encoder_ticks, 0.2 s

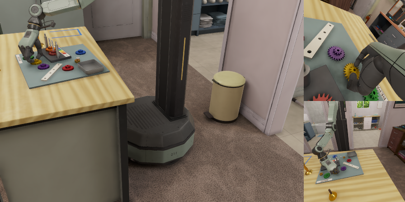R joints 17 34 43 37 -63 -70, 704 -63 760, -5 5 -100, 76 65 -1, 13, tips 23 34 129, 24 77 131, 8 54 76, -14 51 67. Torso joints 706. Base. Camera 820 1522 1418, -40 -76 -52, -89 45 2
2242,2433,2534,2467,1327,1257,13,23,34,129,24,77,131,8,54,76,-14,51,67,706,0,0,2048

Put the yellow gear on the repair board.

2244,2411,2617,2451,1277,1295,18,23,29,129,23,82,131,8,53,82,-14,50,72,706,0,0,2048
